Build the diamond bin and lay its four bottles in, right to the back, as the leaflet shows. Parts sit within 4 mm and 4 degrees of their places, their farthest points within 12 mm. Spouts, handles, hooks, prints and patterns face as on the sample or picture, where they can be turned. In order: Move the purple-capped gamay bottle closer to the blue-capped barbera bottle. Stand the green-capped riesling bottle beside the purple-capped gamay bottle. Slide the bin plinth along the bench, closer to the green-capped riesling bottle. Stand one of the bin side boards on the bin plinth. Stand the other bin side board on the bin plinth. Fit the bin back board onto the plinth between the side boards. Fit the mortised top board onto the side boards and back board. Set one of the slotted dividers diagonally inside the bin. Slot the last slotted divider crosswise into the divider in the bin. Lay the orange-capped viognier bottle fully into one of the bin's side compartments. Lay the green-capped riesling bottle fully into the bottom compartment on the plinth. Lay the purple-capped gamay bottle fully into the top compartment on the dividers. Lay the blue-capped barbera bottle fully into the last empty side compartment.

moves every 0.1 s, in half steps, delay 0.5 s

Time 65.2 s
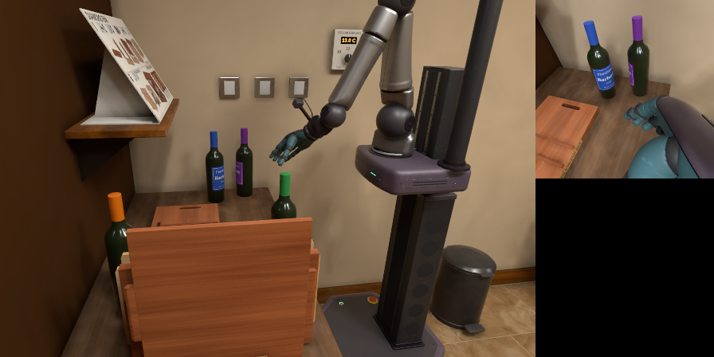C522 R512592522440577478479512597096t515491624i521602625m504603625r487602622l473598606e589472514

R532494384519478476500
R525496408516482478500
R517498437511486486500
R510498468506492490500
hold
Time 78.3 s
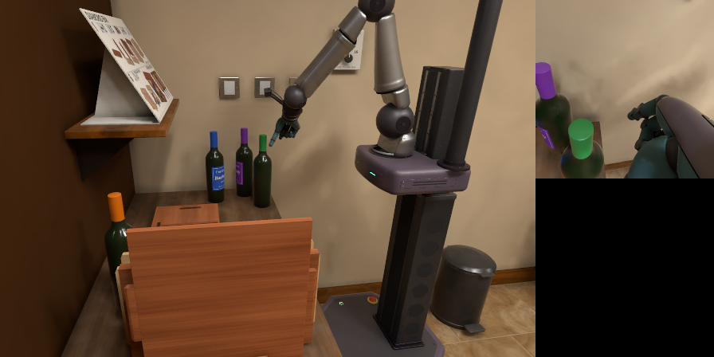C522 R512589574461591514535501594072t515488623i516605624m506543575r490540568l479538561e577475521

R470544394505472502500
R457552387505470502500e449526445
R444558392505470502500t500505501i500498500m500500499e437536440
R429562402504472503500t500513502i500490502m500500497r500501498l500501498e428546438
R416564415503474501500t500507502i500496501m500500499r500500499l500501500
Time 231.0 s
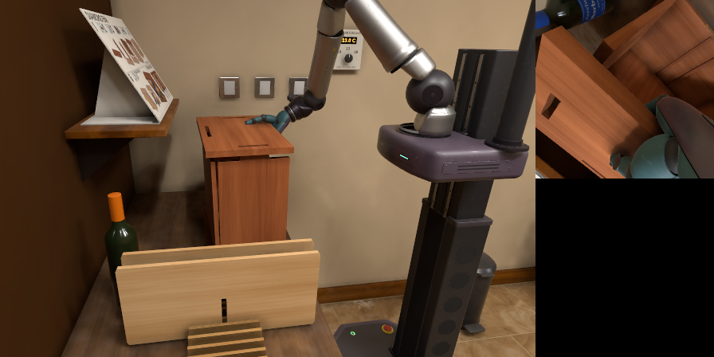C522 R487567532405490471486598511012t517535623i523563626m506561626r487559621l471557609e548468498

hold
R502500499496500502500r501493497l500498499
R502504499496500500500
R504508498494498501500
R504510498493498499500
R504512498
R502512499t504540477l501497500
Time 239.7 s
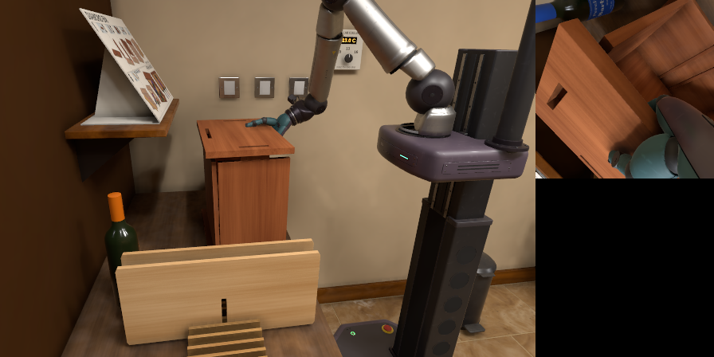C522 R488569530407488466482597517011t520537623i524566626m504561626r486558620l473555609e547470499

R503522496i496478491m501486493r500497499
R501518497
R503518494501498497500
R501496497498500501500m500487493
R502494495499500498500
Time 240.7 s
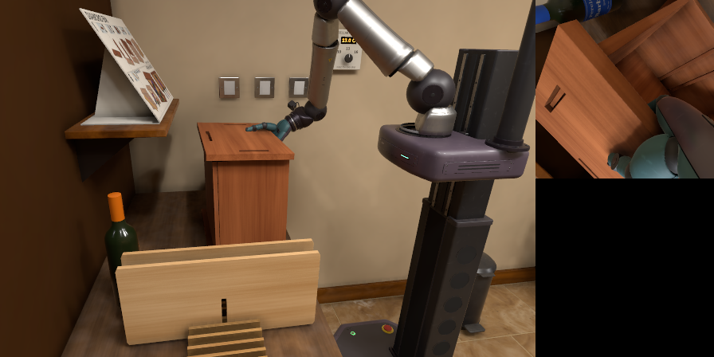C522 R487573531407486466480597516011t520535624i521562626m506559625r487556620l473555609e543475501

R503508492
R503514492
R503516492
R503516492
hold
R503508494
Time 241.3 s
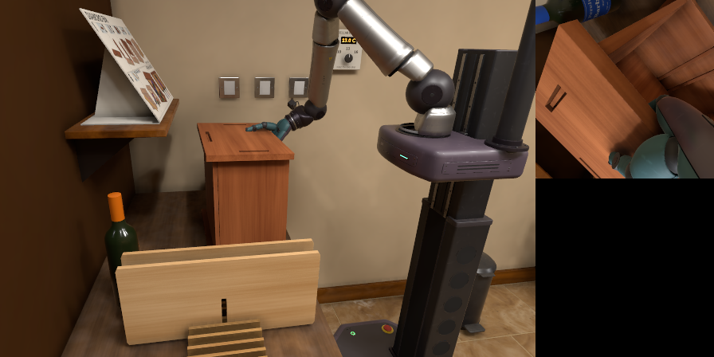C522 R487573531407487467481597516011t519536623i521563626m506561625r487557620l473555609e544474501

R503504494t502541476i499475489r501497499
R503502494
hold
hold
Ri492474488m499488494
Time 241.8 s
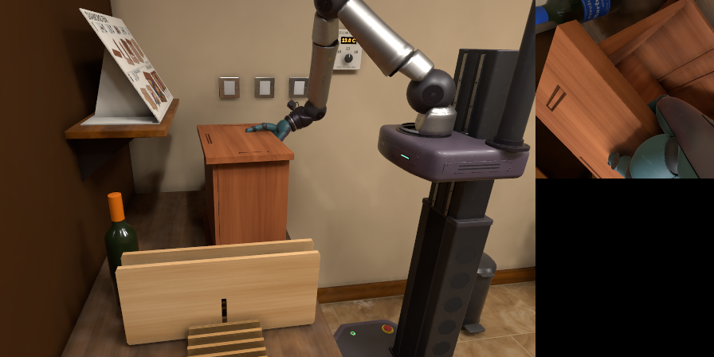C522 R487574531407488466482597517011t519535624i521563626m506560625r487556620l473555609e543475501

R501500497
hold
Ri502476489m500486494r501496499
R503500494496500502500
R504500495497500499500t499522491i502487496m500493497r500498499
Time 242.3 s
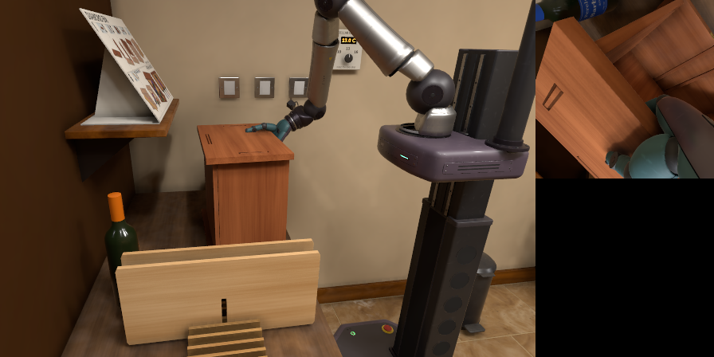C522 R488574530407490465483597516011t523535624i528563626m506559625r488555620l473555609e544474501

R503500496t499500500i497499500m499500500r499500500
Rt499498500i497502500m499502500r500502500l500502500
Rt499496500i498504500m500504500r500504500l500505500
Rt498489500i499510500m500510500r500512500l499514500
Rt495485500i501511500m500511500r500512500l500514501
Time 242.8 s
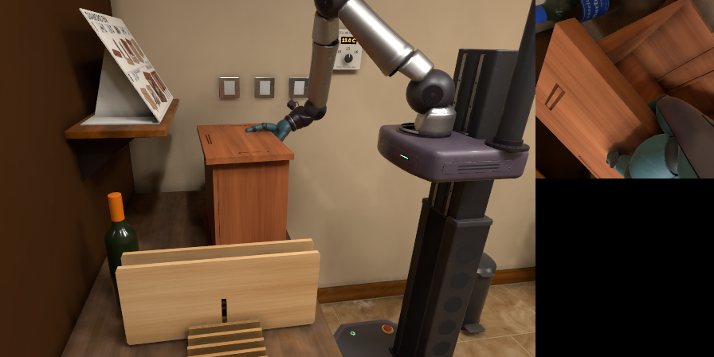C522 R488574530407489466483597516011t522535623i519562625m505560625r488556621l473555609e544474500

Rt495488500i502506500r500512501l500511501
Rt495493500i502501500l500508500
Rt496498500
Rt499501501i503499500
R513500503t500503501
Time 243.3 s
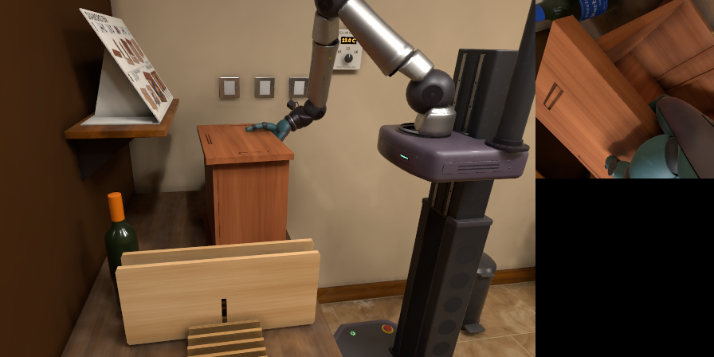C522 R487574530407489466483597516026t520527624i516570625m504567625r487564621l472564609e544474500

R532500506
R559500514
R585498521e508502528
R605500525
R614502524502500499500
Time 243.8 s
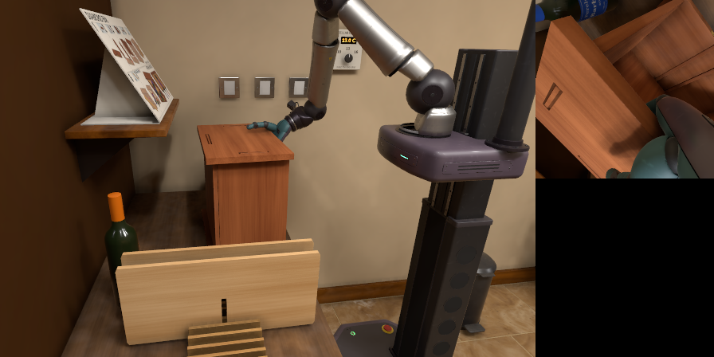C522 R488574530407489466483597516040t514518624i520573625m504573625r487573622l472575609e544474501

R606508513507498492500m500499500
R587516493516496478500
R564524476522494468500t500501500i500499500r500499500l500499500
R547528464526494464500
R538530460527494461500m500499500e500474421
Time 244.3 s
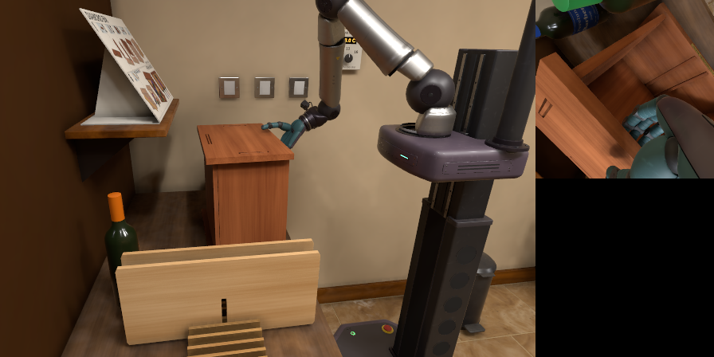C522 R502574533406489466483597516037t515521625i521573625m504573625r487573622l472575609e545474505

R533530460527492461500
R533530460527492461500t500501500i500499500r500499500
R534530462529492460500
R533530460529494460500t500501500i500499500m500499500l500499500
R533530460529494460500
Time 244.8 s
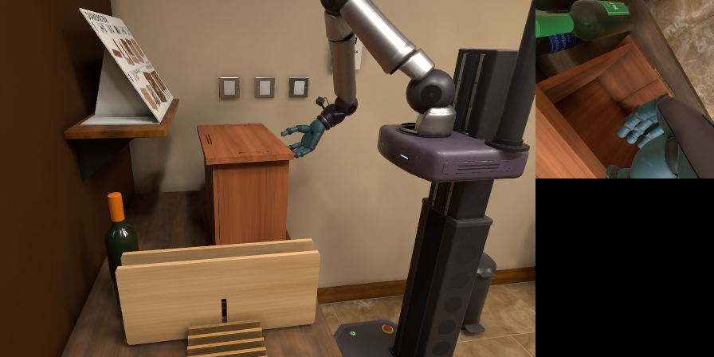C522 R518579531407510464499596528036t515521625i521572625m504572625r487572622l472574609e547471503

R532530461528494463500t500501499i500499500m500499500r500499500l500498500
R532532461527494461500
R531532459527494461500t500501500i500499500m500499500r500499500
R531532459527492461500t500501500
R531532459527492461500t500503500i500498500r500499500l500499500
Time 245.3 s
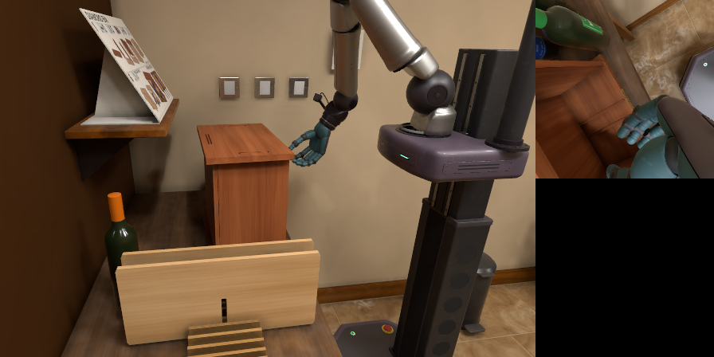C522 R525588522418546465526583549033t515522625i521571625m504571625r487571622l472574609e549465482

R533534458529492460500t501510498i500494499m500497499
R533534458529494460500t500503500i500499500m500499500
R531534455530492462500t499498500
R525534449532490466500r500499500
R524532438534488469500
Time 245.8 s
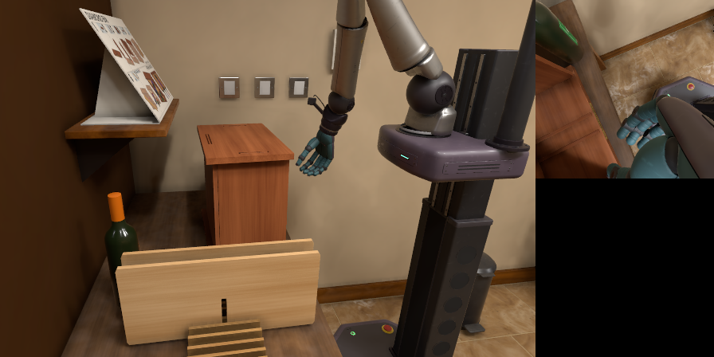C522 R532595514435570472542564564031t515524624i521570625m504570625r487570622l472572609e551464468

R523532418534484474500t500500501m500499500l500499500
R521528397534478483500
R517522381533472494500t500502500i500498500r500499500
R508514372531468507500t500501500i500499500
R501506371527466518500l500499500
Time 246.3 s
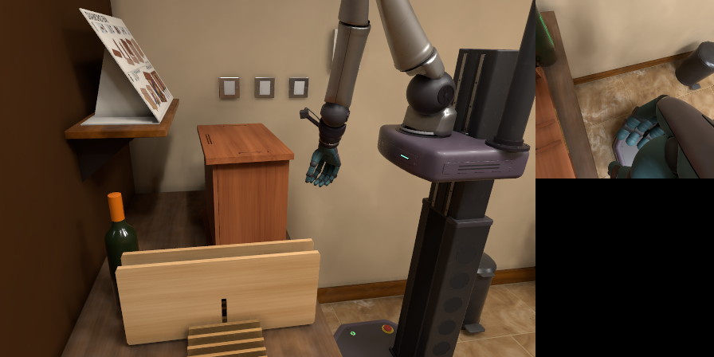C522 R538603505458590487552536578028t515525624i521568625m504569625r487569621l472572609e554463463

R495500377520466526500
R490496381515466528500
R489494387512466532500
R485494388512464532500e585530411
R486492390510466533500e587534419
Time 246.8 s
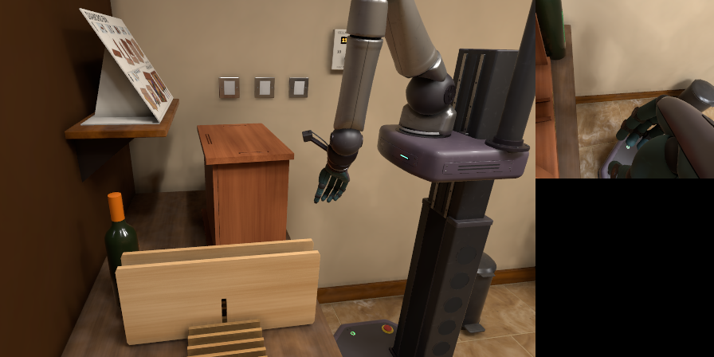C522 R542608482466594503539511592026t515526625i521567625m504568625r487568621l472571609e555470445

R486492390510466533500
R487492392510466533500
R486492395510466533500
R485492397509468531500
R487494410508472528500
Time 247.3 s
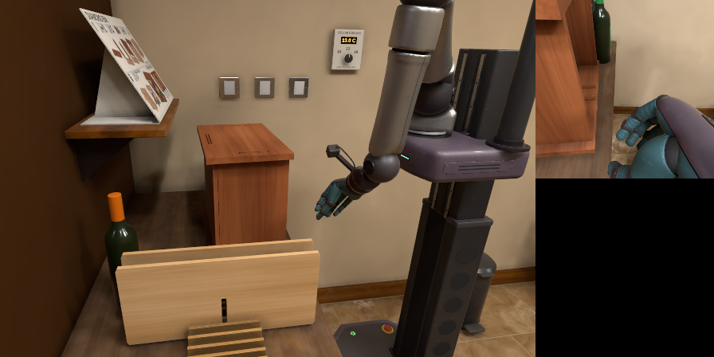C522 R538607457446584503513505599026t515526625i521567625m504568625r487568621l472570609e570476423

R490494429507476521500
R494496454506484515500
hold
R499498494
hold
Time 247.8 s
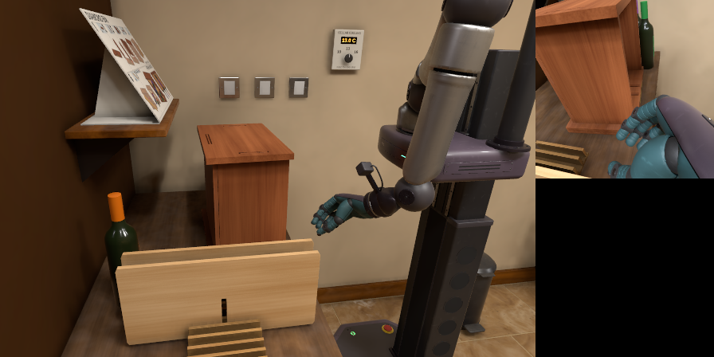C522 R534605434429570493488498599026t515526625i521567625m504568625r487568621l472570609e586484409

hold
hold
hold
hold
R500500504
R499500507
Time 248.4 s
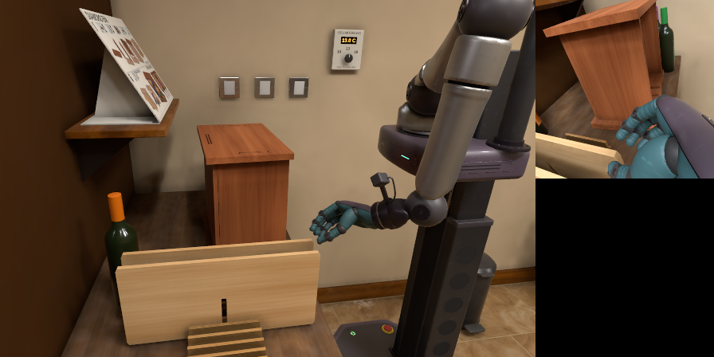C522 R533604426424564489480493598026t515526625i521567625m504568625r487568621l472570609e591489405

hold
R500500504
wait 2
R491510500498498501500e503514492
R479522499e496526488
R466536500499496498500e487538484
R462540500
R464536500
R471528501
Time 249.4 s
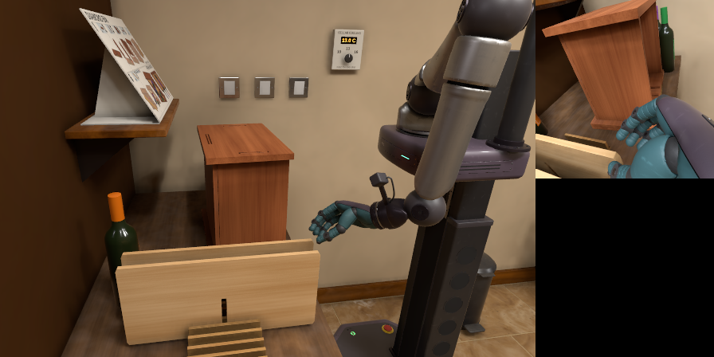C522 R532604426424564489480493598026t515526625i521567625m504568625r487568621l472570609e591489405

R482516500
hold
hold
Rt500506500i500495500m500496500r500495500l500495500
hold
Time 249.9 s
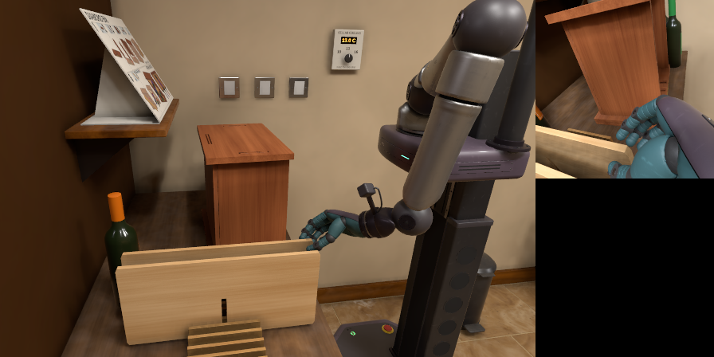C522 R526611426424564487478494597026t515526625i521567625m504568625r487568621l472570609e589496402

Rt500506500i500495500m500496500r500495500l500495500
Rt500505500i500495500m500496500r500495500l500495500
Rt500505500i500495500m500496500r500495500l500495500
Rt500505500i500495500m500495500r500495500l500495500
Rt500506500i500494500m500495500r500495500l500495500
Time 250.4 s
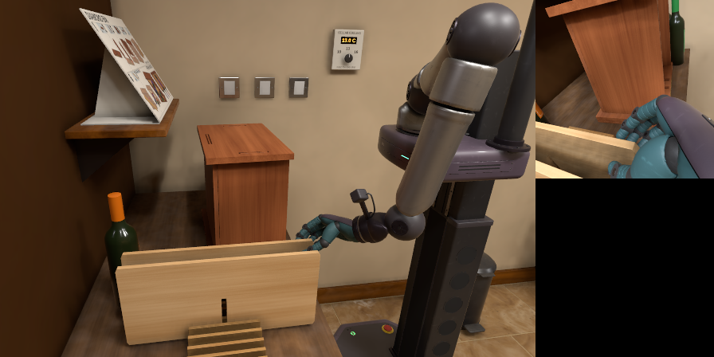C522 R524613425424564487478494597024t515527625i521566625m504567625r487567621l472569609e587498402

Rt500501499i500499499m500495500r500495500l500495500
Rt500500499i500500499m500495500r500495500l500495500
Rt500505499i500496499m499500500r500495500l501495500
Rt501520494i499490497m500499498r500498499
Rt503533487i499484494m500496497r501496498
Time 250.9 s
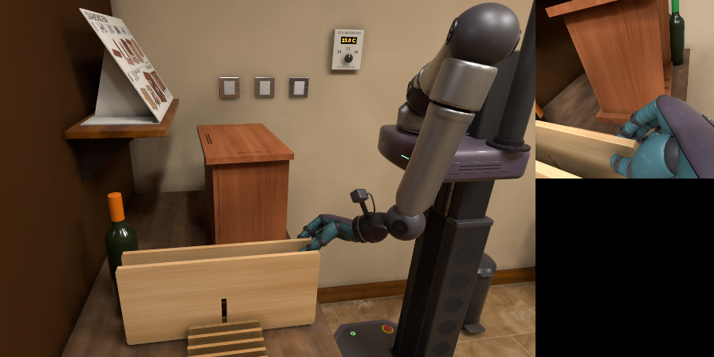C522 R524613425424564487478494597009t515535625i521559626m504560625r487558622l472560609e587498402

R501496502t505539480i498480491m501491495r501494497
R506482503499500498500t505537481r501494497
R513464504500500496500m501492496
R520442508502500495500t501538480i490481491m500494497r501495498
R527430509502500495500i489480491r501496498
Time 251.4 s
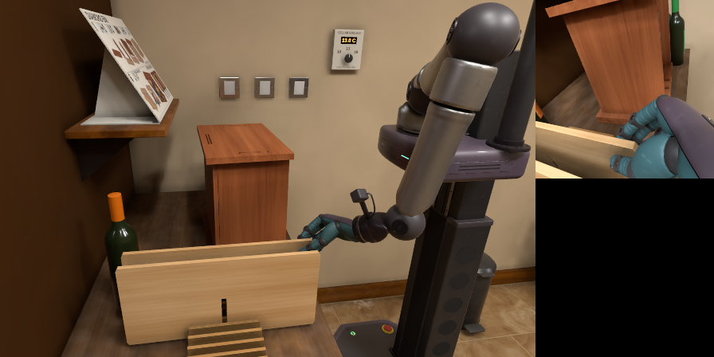C522 R524613425424564487478494597006t515535625i521557626m504556625r487554622l473553609e587498402

R529424508501500493500
R531422507501500493500
R531420509503500492500
R533422508503500492500t504536481i495477489e521418559
R535424507502500490500e521420566
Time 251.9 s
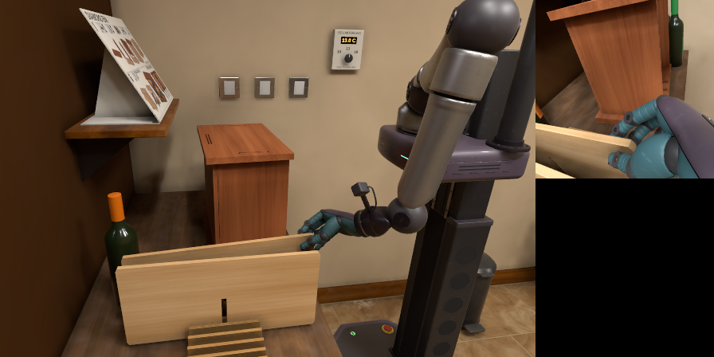C522 R525609426426566487478494597004t518537625i528556626m505555624r487553621l473552609e587493404

R536424508502500486500e521422575
R536424508502500483500
R537424510503500480500
R540426508502500478500
R543430509503500476500
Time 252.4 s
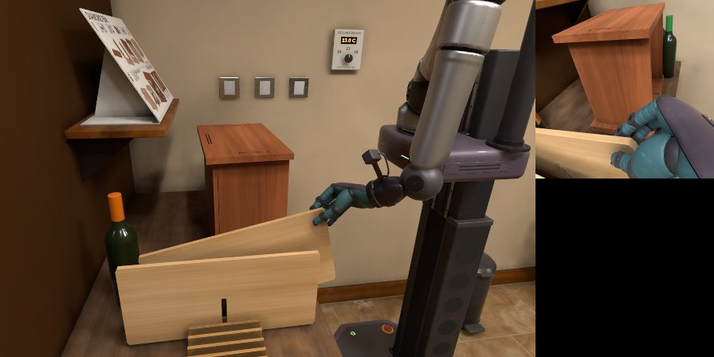C522 R531593427430571488477494597004t516537625i524557626m504556624r487554621l473552609e590475415

R548434511503500476500
R550438510505500475500
R548446509504500478500
R539456509502500481500
R526472507501500488500
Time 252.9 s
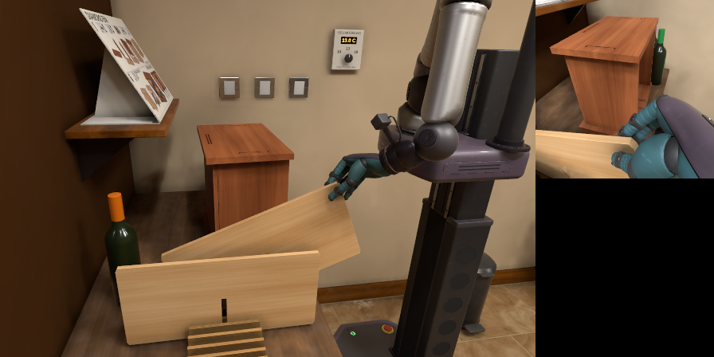C522 R539578428440579490476495597004t515538625i521557626m504556624r487554621l473552609e593458433

R513484504
hold
hold
Rt505536482m501493498
hold
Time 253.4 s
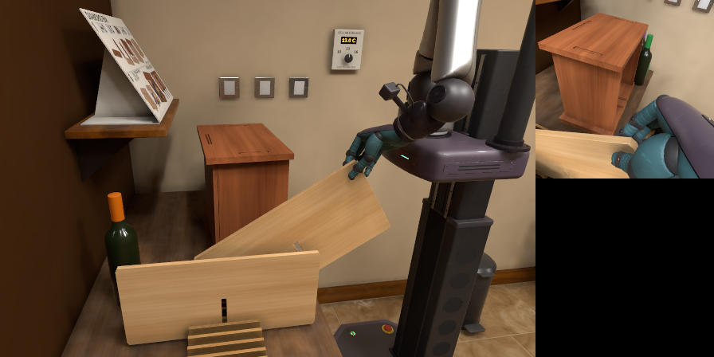C522 R549567430455589492475496597004t515538625i521557626m504556624r487554621l473552609e597448451

R492494502
R474486498
R450474494
R425462489500502500500
R408458487
R398456485
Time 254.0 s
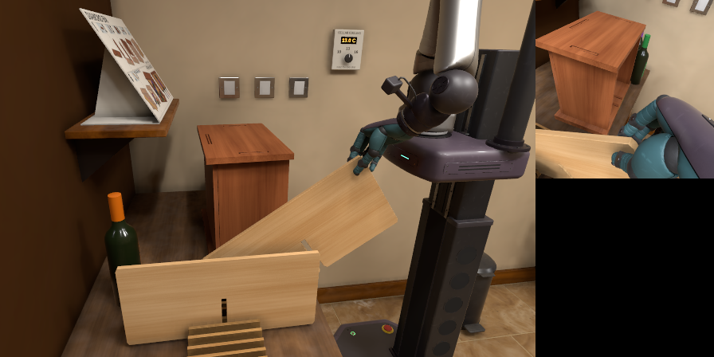C522 R551565430457590492475497597004t515538625i521557626m505556625r487554621l473552609e597447453

R393460485i499476488l500499499
R392462486
R391468485
R389472485e467518472
R389478485500500500500
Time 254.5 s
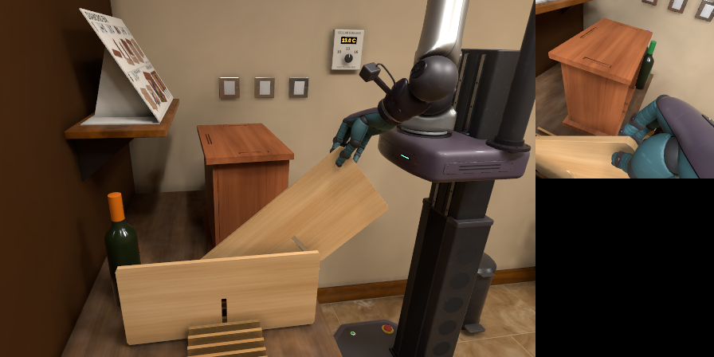C522 R538559428458590493476497597004t515538625i521557626m505556625r487554621l473552609e596447455

R389482485
R390486483
R388492484
R388498484
R388502484
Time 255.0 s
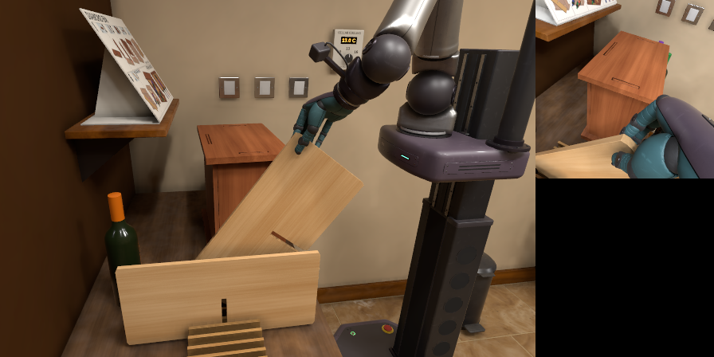C522 R513551424458591493476496597004t515538625i519557626m505556625r487554621l473552609e588450452

R391506485498502501500
R391512485e433554462
R391518485e431560462
R392522484500500500500e430568464
R394526483e425574469
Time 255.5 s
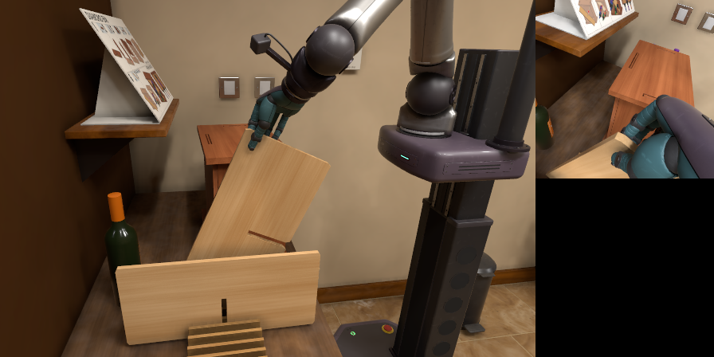C522 R492549420459591493476496597004t515537625i519556626m505556625r487554621l473552609e579455447

R397530484
R408528487
R426524488
R452518494t501519493i501488495m500497499r500498499l500499500
R476510497t499500500i501500500m500499500r500500501l500501500
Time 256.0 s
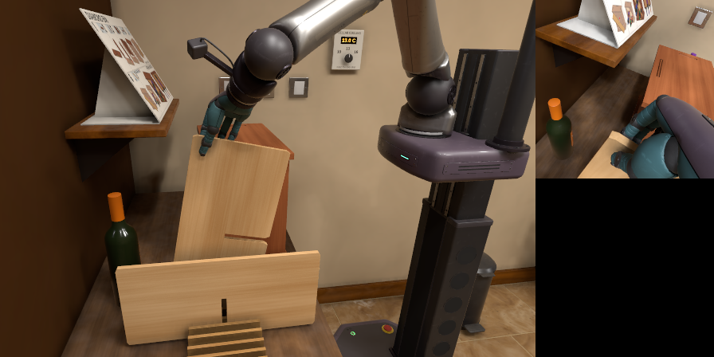C522 R468552417460591493476496597004t516537625i519556626m505556625r487554621l473553609e565466440

Rt500498500i500502500m500502500r500502500l500502500
Rt500497500i499504500m500504500r500504500l499504500
Rt500491499i499510500m500511500r500511499l500510500
Rt499486499i500514499m500513500r500515500l499514501
Rt499490499i501509499m500509500r500511500
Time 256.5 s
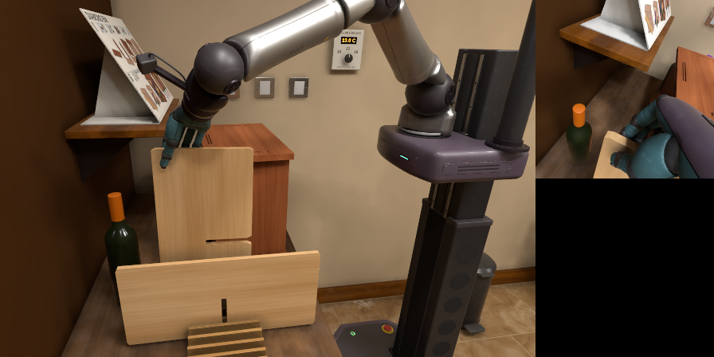C522 R451557414460592494476496597005t516537625i520557626m505556625r487554621l473553609e551480436

R502498504t499496500i502504500r500506500l500510500
hold
Rt500501500
Ri500499500
Rm499500500
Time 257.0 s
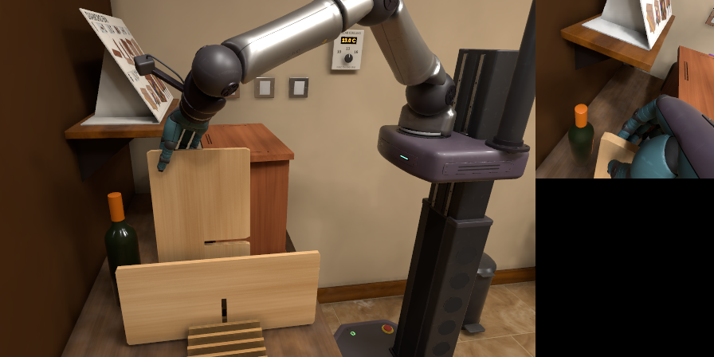C522 R450557414459591493476496597029t515525625i519569625m505568625r487567621l472565609e550481436

hold
hold
R522496504499500503500
R547492507499500507500
R581488508497500513500
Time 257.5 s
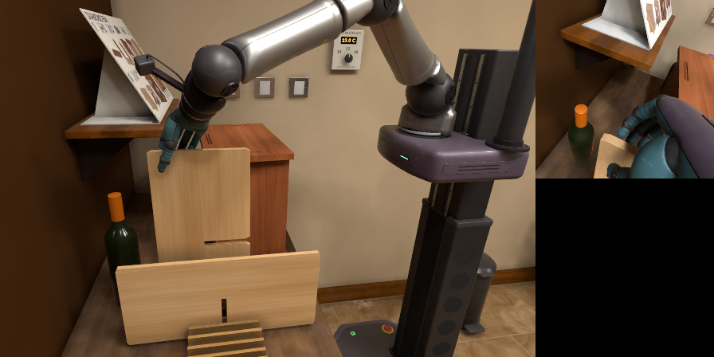C522 R450557414459591493476496597031t515524624i521570626m505570625r487570621l473572609e551481436

R605486511496500518500e582426498
R622486514496500522500e597424497
R625490516495500530500
R608498518494500537500
R585508517494500541500
R562516515493502544500
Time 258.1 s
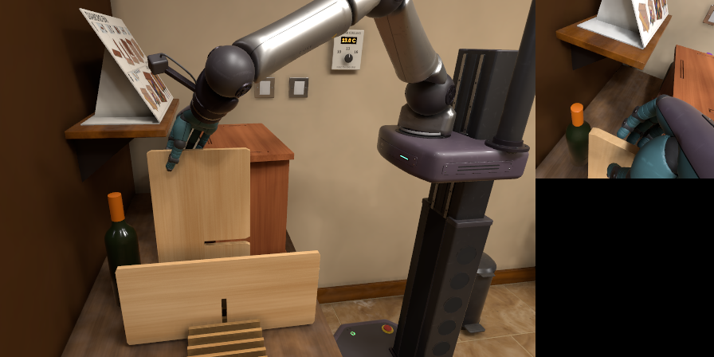C522 R456557414456590493476496597031t515524624i521570626m504570625r487570621l473573609e555476436

R545520513492502545500
R535522511491500548500
R528528510491500548500
R522544509491500548500e528566418
R514560506494500548500e517592403
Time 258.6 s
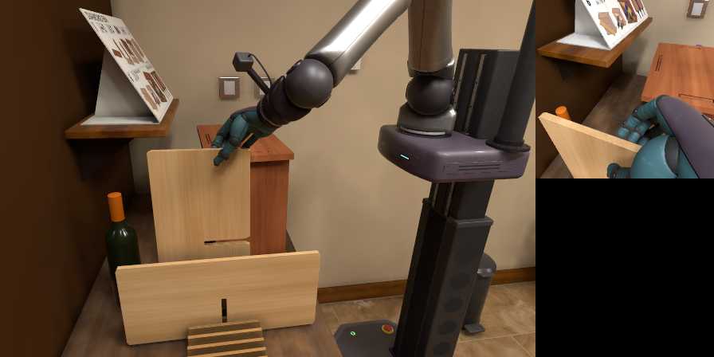C522 R478555417437577489477494597031t515524624i521570626m504570625r487570621l473573609e575463435

R505580504494500548500e508622394
R496594502494500548500
R491604500494500548500
R489608501495500547500
R487600500495498543500
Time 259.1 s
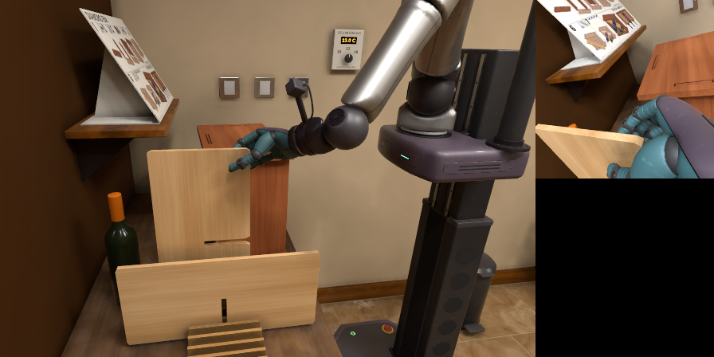C522 R485560418416552486479492598031t515524624i521570626m504570625r487570621l473573609e583468424

R482586500495498539500
R474560498496498527500
R465536498498500517500e478574496
R462516497e479542502
R465504498e484520504
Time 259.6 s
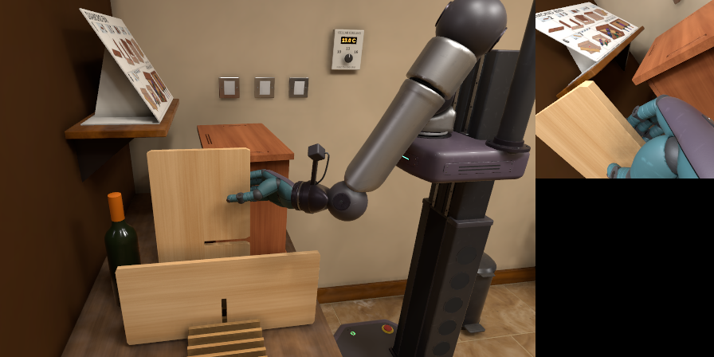C522 R483578418403519485482489598031t515524624i521570626m504570625r487570621l473573609e582498403

R477500499
hold
hold
Rt500505500i500494500m500495500r500496500l500495500
hold
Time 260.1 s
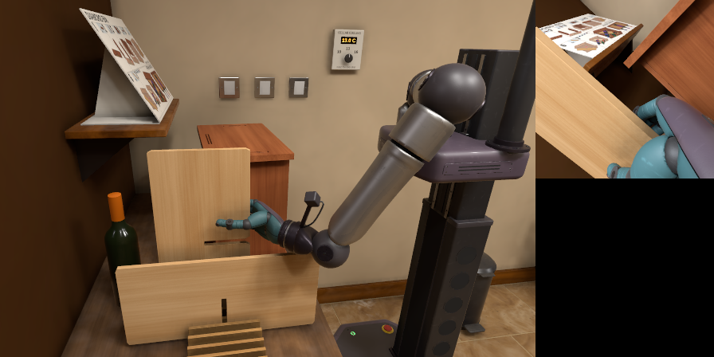C522 R477590417401500484484488598031t515524624i521570626m504570625r487570621l473573609e578521399

Rt500505500i500494500m500495500r500496500l500495500
Rt500505500i500494500m500495500r500496500l500495500
Rt500504500i500494500m500495500r500496500l500495500
Rt500504500i500494500m500495500r500496500l500495500
Rt500504500i500494500m500495500r500496500l500495500
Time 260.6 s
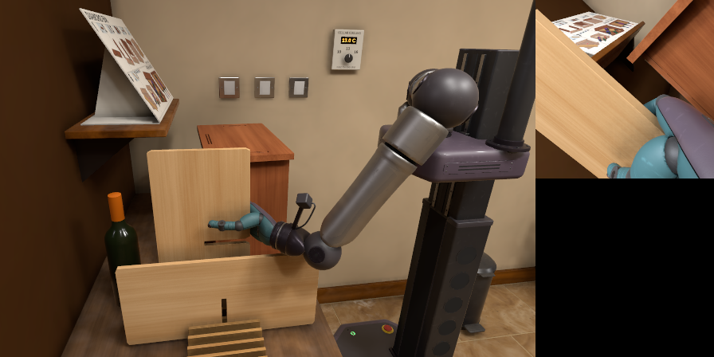C522 R474590417401500484484488598029t515525624i521569626m504569625r487570621l473572609e576523399

Rt500505500i500494500m500495500r500496500l500495500
Rt500501500i500496500m500495500r500496500l500495500
Rt500500499i500499499m500495500r500496500l500495500
Rt500503499i500496499m500499500r500493500l500493500
Rt502521493i499488496m501497498r500490500l500493500
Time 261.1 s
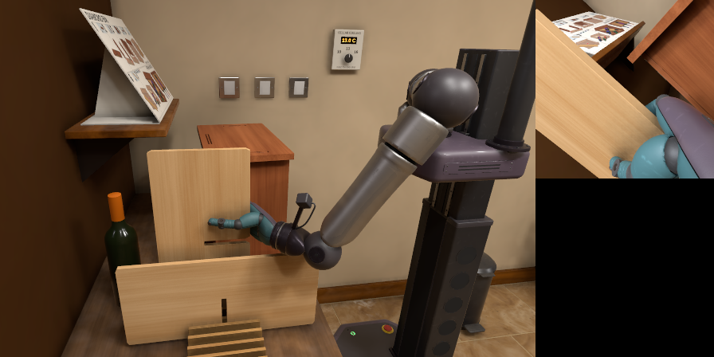C522 R474590416401500484484488598012t515532624i521559626m504560625r487563621l473563609e576523399

Rt504537483i498479491m501493495
Rt506546473i498473486m501488493
R501494502i497473486r502492496
R501478502r502491496l501498499
R501456502t506544474i497472485
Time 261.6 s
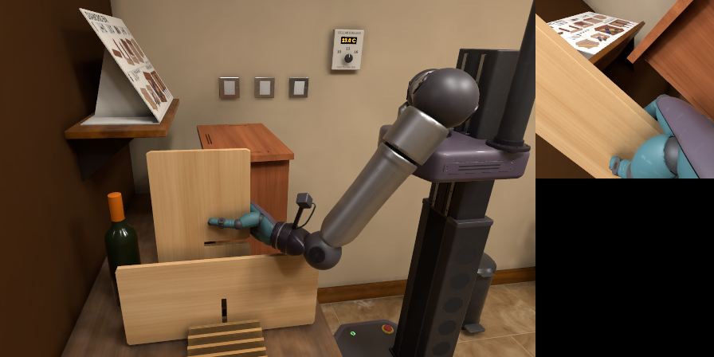C522 R474590416401500484484488598008t515532625i521556626m504554626r487556621l472555609e576523399

R501430502
R504414503
R504416503
R502430504
R502456504
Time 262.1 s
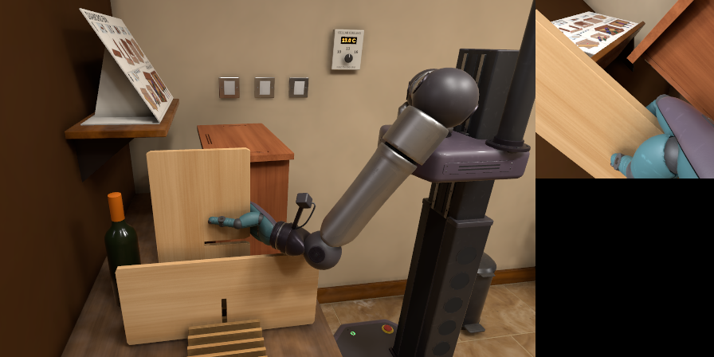C522 R474590417401500484484488598003t516536624i521555626m504553625r487551622l472550609e576522399

hold
Rt504544474m501491495
R501496502
hold
hold
